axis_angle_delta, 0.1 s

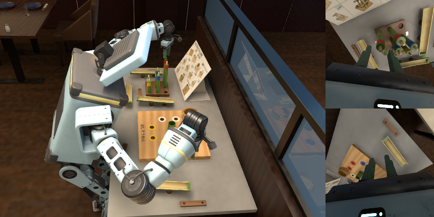R 431 -396 320, 14 11 -98, -68 -71 -18, 26. L 539 547 258, 0 -1 -100, -62 -79 1, 44. Base. Camera 86 -1098 1193, 20 74 -64, 97 -22 5

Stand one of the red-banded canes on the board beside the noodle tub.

right position: 0.0 0.0 0.0
left position: 0.0 0.1 -2.1; rotation: 0.15 -0.68 0.72 0.5; gripper: 4.3
base: 0.0 0.0 0.0
